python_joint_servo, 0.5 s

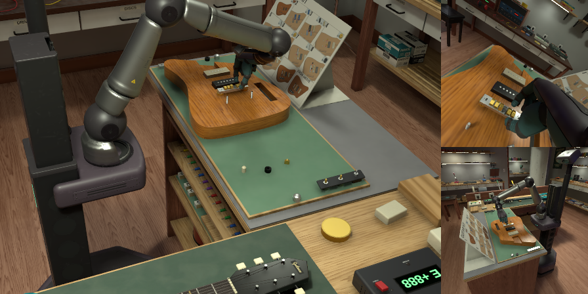R joints 1 31 -3 82 45 84 -103, 515 110 950, -16 11 -98, 0 99 11, 12, tips 15 27 124, 15 66 125, 7 43 72, -10 40 65, -22 40 58. Torso joints 558. Base. Camera -184 -1321 1831, 33 74 -58, 92 -39 2
arm.servo_j([0.011, 0.536, -0.061, 1.434, 0.782, 1.459, -1.804])
arm.gripper.move(0.012)
arm.move_thumb(0.015, 0.027, 0.124)
arm.move_index(0.015, 0.066, 0.125)
arm.move_middle(0.007, 0.043, 0.072)
arm.move_ring(-0.010, 0.040, 0.065)
arm.move_little(-0.022, 0.040, 0.058)
torso.move(0.558)
base.move(0.000, 0.000, 0.000)

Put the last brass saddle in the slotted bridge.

arm.servo_j([0.132, 0.289, -0.211, 1.696, 0.863, 1.158, -1.572])
arm.move_thumb(0.015, 0.028, 0.124)
arm.move_middle(0.006, 0.043, 0.074)
arm.move_ring(-0.010, 0.040, 0.066)
arm.move_little(-0.021, 0.039, 0.060)
